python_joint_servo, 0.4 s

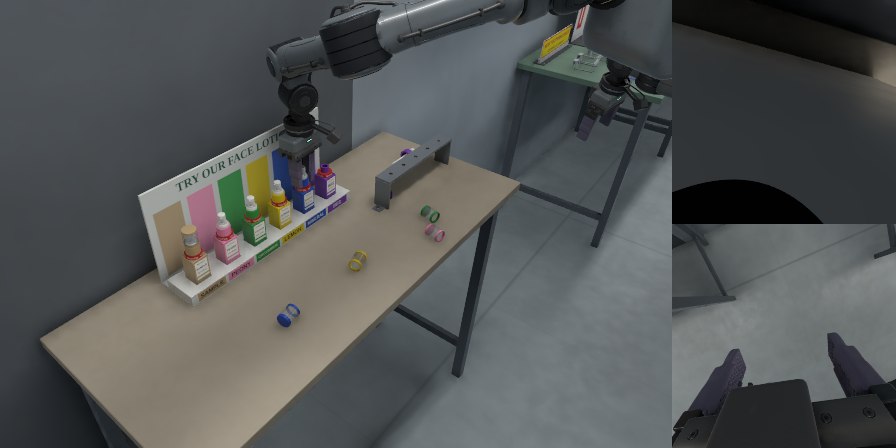R joints -29 10 -7 129 -5 -89 1, 299 -237 933, 19 -6 -98, 25 -96 11, 94. L joints 27 74 -48 80 -68 -10 118, 373 577 932, 0 0 -100, 51 -86 0, 29. Torso joints 578. Base. Camera -647 919 1611, 73 -31 -60, -39 -92 0
right.servo_j([-0.501, 0.179, -0.118, 2.250, -0.094, -1.552, 0.025])
right.gripper.move(0.094)
left.servo_j([0.473, 1.299, -0.841, 1.391, -1.178, -0.177, 2.056])
left.gripper.move(0.029)
torso.move(0.578)
base.move(0.000, 0.000, 0.000)

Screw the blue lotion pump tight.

right.servo_j([-0.502, 0.179, -0.118, 2.250, -0.094, -1.551, 0.025])
left.servo_j([0.533, 1.309, -0.925, 1.389, -1.164, -0.151, 1.151])
left.gripper.move(0.016)
